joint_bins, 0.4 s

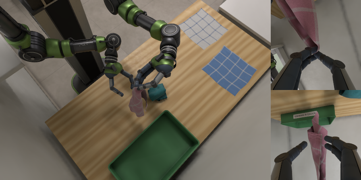R joints -60 -4 89 -72 -107 -3, 455 -16 999, 93 -12 -35, 12 99 0, 46, tips 0 -32 146, 12 31 147, -12 31 146. L joints -1 2 105 87 -53 166, 535 -12 1200, 1 -98 -21, 88 -9 46, 0, tips 0 4 143, 12 -2 147, -12 -2 146. Torso joints 784. Base. Camera 675 -167 1750, -24 23 -94, 68 74 1

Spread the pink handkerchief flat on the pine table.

129 136 116 129 126 133 93 128 128 128 128 128 128 128 128 128 128 128 128 128 128 128 0 128 128 128 128 128 128 128 128 128 128 128 128 128
